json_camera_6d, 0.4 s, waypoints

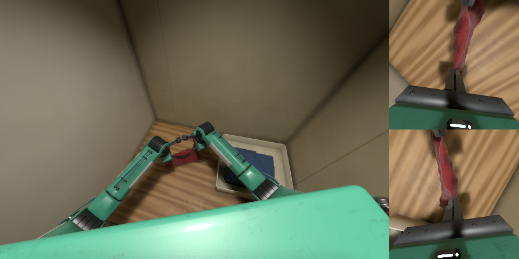R 2 110 884, -24 50 83, -35 -84 41, 2. L -144 156 850, 9 40 91, 36 84 -41, 2. Base. Head -9 52. Camera 906, 0 -62 -79
{"right": {"position": [0.002, 0.110, 0.884], "rotation": [-0.905, 0.194, -0.378, -0.352, -0.841, 0.411], "gripper": 0.002}, "left": {"position": [-0.144, 0.156, 0.850], "rotation": [0.929, -0.363, 0.069, 0.359, 0.841, -0.405], "gripper": 0.002}, "base": [0.000, 0.000, 0.000], "head": [-0.151, 0.902]}

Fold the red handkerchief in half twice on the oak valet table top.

{"right": {"position": [-0.018, 0.121, 0.883], "rotation": [-0.905, 0.191, -0.379, -0.352, -0.836, 0.420], "gripper": 0.003}, "left": {"position": [-0.164, 0.166, 0.848], "rotation": [0.929, -0.364, 0.063, 0.357, 0.838, -0.412], "gripper": 0.005}, "base": [0.000, -0.001, 0.000], "head": [-0.149, 0.905]}
